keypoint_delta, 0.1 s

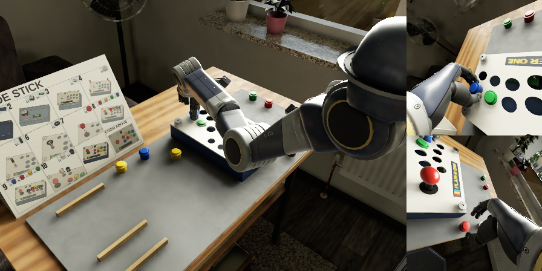R 290 640 805, 0 100 0, -23 0 97, 45, tips 14 17 124, 23 77 126, 6 77 125, -10 40 66, -22 39 60. L -17 636 922, -1 100 0, 0 0 -100, 22, tips 15 -27 124, 24 -64 125, 6 -65 125, -10 -42 56, -22 -42 51. Base. Camera 715, 1 62 78, 100 -2 0

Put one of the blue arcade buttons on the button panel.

R500505500499499504501499495t500500500i500500500m500500500r500500500l500500500 L500500500500499515500499485t501490498i499506498m500505498r500500500l500500500 B500500500
